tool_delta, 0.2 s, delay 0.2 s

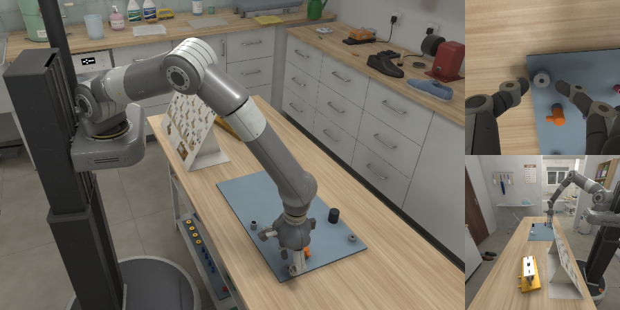R 163 885 740, 0 100 0, -29 0 96, 38, tips 0 -32 176, 30 125 157, 0 29 178, -30 122 159. Base. Camera 936, 0 57 82, 100 0 0

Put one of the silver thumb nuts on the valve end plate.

R499500521500500500501t500500500i500500500m500500500r500504496 B500500500
